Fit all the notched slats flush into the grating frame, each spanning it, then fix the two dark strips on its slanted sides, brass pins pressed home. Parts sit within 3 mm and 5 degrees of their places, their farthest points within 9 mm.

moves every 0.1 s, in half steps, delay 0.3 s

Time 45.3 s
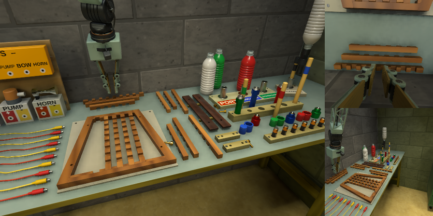C530 R442591455494597524403499477019e439432348

R500504500
hold
hold
R500508498
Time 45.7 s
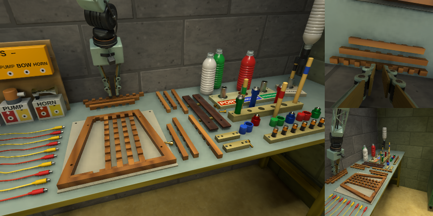C530 R441594457492596526404500472019e439433348

R500516498
R500520500
R500518500
R500510500
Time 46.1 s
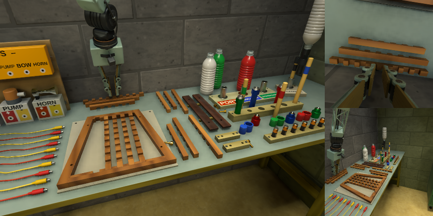C530 R441595457492596527404500472019e439434348

hold
R500500500
R500500500500500500481
hold
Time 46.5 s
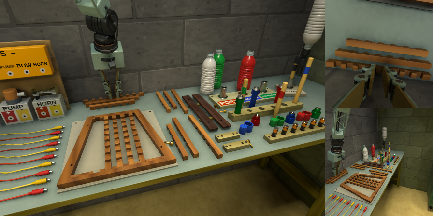C530 R441599457492596527404500472019e439436349

hold
hold
hold
hold
hold
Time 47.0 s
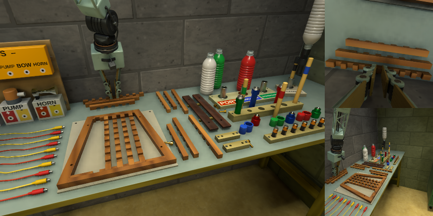C530 R441599457492596527404500472014e439436349

hold
R500480500
R500460498500498500500
R502444488500488500500
R501446478500478500500
R501458458500470502500
R504472440498464504500
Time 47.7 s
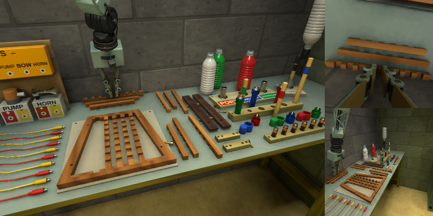C530 R441593456492596527404500471014e440430347

R505490432498462504500
R505498428498462504500
R505502428498462504500
R505502426498462504500
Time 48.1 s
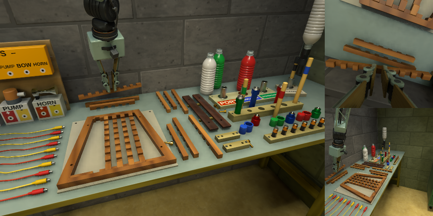C530 R442585447486596526413501450014e444420342

R505502428498462504500
R503500428498462502500
R503502428498462502500
R505502426498464502500
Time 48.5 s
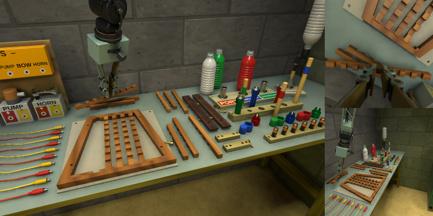C530 R443585431478595522430500428014e449414338

R505500426498462504500
R503502428496462503500
R503502428496462501500
R505502426498462502500
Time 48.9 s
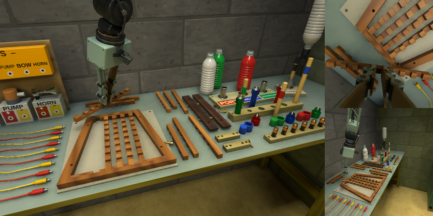C530 R444585416473595516452501412014e453409334

R505500426498462502500
R505502428498462502500
R505502426498462502500
R505502426498462502500
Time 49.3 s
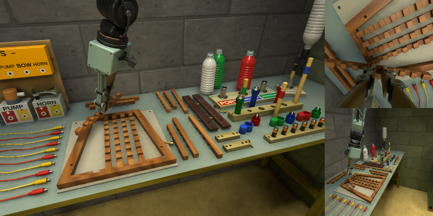C530 R445585401468595508478501403014e457406332

R505504428498462502500
R503512432496462501500
R503522448496468501500
R502530466496474499500
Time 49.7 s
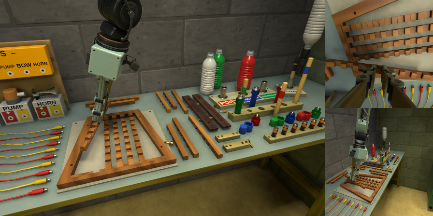C530 R446585385466594500505502400014e460403329

R502528484498484500500
R501520494
hold
hold
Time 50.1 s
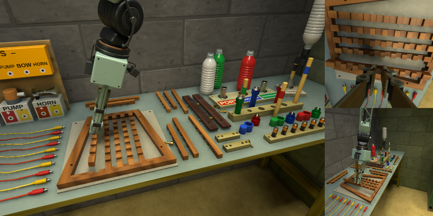C530 R446590376467594491526500403014e460406331

hold
hold
hold
R500502500
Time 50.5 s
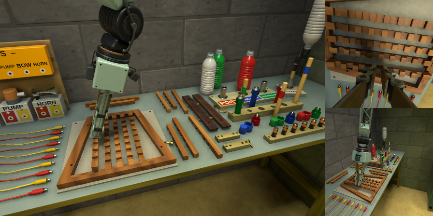C530 R447592375467594491527500404014e461407331

R500508500500500498500
R500510500
R500506498
R502504496
R506504499
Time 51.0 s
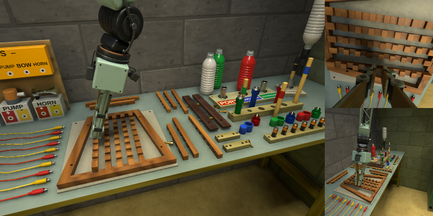C530 R447593375467594491527500404014e460408332

R506506501500500498500
R504508501501500494500
R500510500503500490500
R498514500504500488500
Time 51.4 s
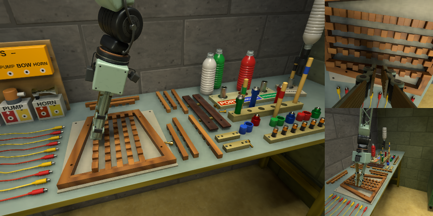C530 R447593375467594491527500404014e461408332

R496516499501500492500
R498516500501500494500
R500516498
R500516498
